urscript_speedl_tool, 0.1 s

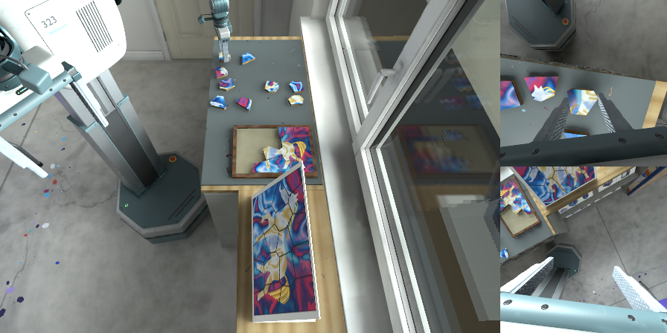R -334 443 302, 0 100 0, -58 0 -81, 128. L -130 963 1189, 0 100 0, -30 0 95, 61. Base. Camera 1004, 0 87 50, 100 0 0

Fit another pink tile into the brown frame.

speedl(in_tool([-0.003, 0.001, -0.001, 0.00, 0.00, 0.00]), a=5) # right
rq_move(0) # right
speedl(in_tool([0.026, -0.252, -0.044, 0.01, -0.03, -1.43]), a=5) # left
rq_move(153) # left
set_base([0.000, 0.000, 0.00])
